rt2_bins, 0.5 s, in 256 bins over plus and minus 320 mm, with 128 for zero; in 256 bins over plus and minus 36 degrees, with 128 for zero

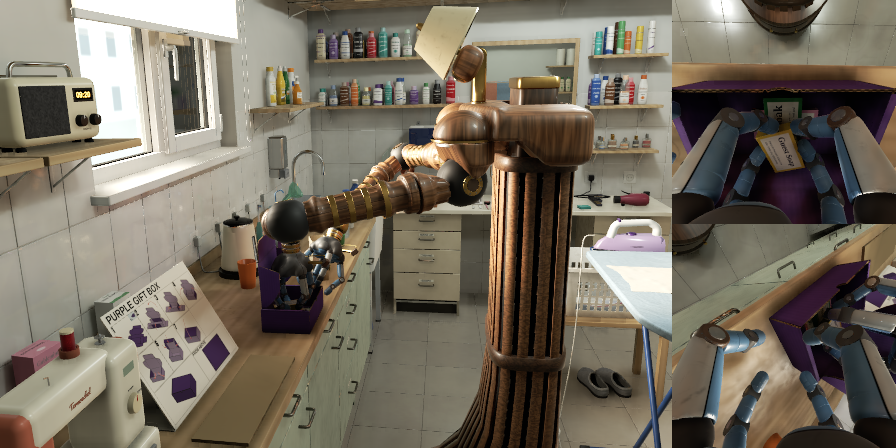R 566 -149 944, 26 60 -75, 87 19 46, 78, tips 0 -49 179, 49 0 179, 0 49 179, -49 0 179. L 600 11 931, -1 0 -100, -72 69 0, 51, tips 0 25 172, 25 2 172, 5 -45 178, -30 10 172. Base. Camera 125 1763 1631, 18 -96 -23, -98 -18 -3

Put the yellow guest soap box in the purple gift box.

0 128 128 128 128 128 128 153 128 128 128 128 128 128 128 128 128 128 128 128 128 128 127 128 128 128 187 128 131 129 134 129 131 131 111 136 121 135 131 128 128 128
